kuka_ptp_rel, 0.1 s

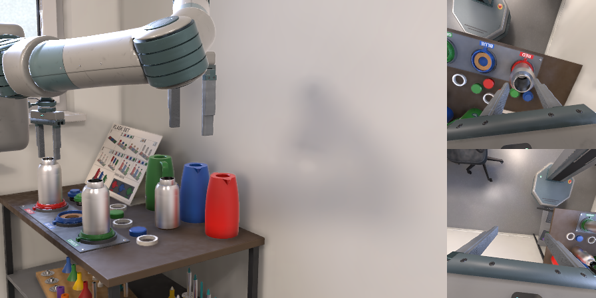R joints 107 76 -83 132 -71 104 -122, 398 -389 446, 0 0 -100, 0 100 0, 128. L joints 101 95 -117 116 82 -76 48, 381 576 209, 1 0 -100, -44 90 -1, 68. Torso joints 815. Base. Camera -243 -1421 626, 57 80 -19, 82 -58 2

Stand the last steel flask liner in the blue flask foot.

R: PTP_REL {A1 -0.03, A2 -0.05, A3 -0.02, A4 -0.06, A5 -0.03, A6 -0.01, A7 -0.02}
L: PTP_REL {A1 -0.08, A2 -2.16, A3 0.60, A4 0.71, A5 0.53, A6 -0.35, A7 2.69}
